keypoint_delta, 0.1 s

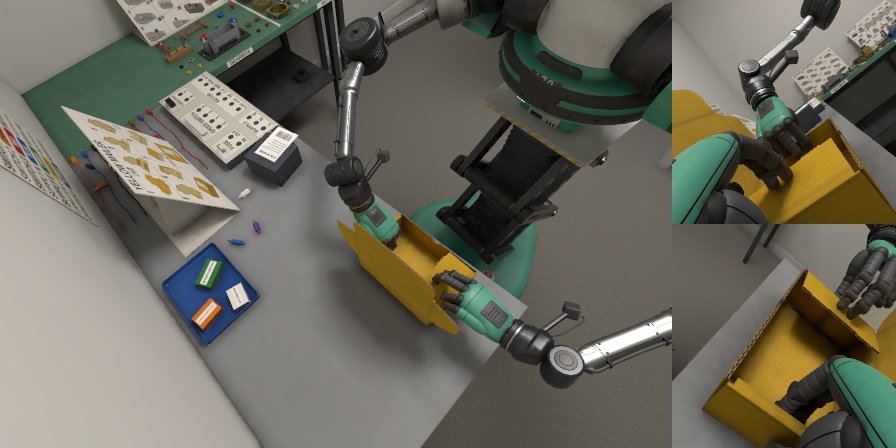R 32 725 354, -3 100 2, 69 4 -72, 5, tips 14 34 124, 24 54 125, 6 53 126, -10 43 56, -22 41 51. L 162 692 207, -43 79 44, 54 61 -58, 57, tips 15 -11 124, 24 -82 126, 6 -83 125, -10 -40 66, -22 -39 59. Base. Camera 1559, -10 87 48, 99 12 0

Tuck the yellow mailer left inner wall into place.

R499505501505499496498499503t505537481i497485493m499484490r500499501l501500500 L491499507514503487519527482t500495500i500505500m501505500r500499499l500500500 B500500500
